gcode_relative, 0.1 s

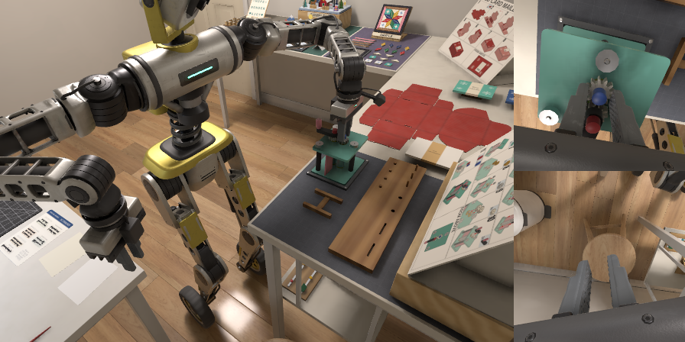R 301 -358 194, 0 0 -100, -50 87 0, 20. L 337 317 138, 0 0 -100, 11 -99 0, 24. Base. Camera 763 -420 715, -57 50 -65, 71 70 -8

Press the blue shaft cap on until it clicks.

T2 G91 G1 X0.0 Y0.0 Z4.0 A0.0 B0.0 C0.0 S30.1
